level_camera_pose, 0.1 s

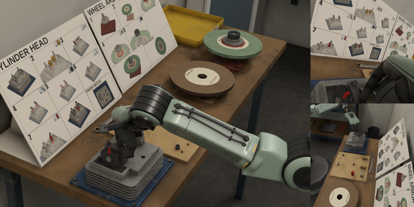R -37 808 1019, -2 100 7, -29 -8 95, 1, tips 21 42 128, 25 69 131, 8 54 76, -13 52 67. Camera 918, 3 55 84, 100 -5 0
R491702505498600507471492595001t500500500i500500500m500500500r500500500

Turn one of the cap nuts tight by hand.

R490702504499600507484492598000t503519489i503482488m500499500
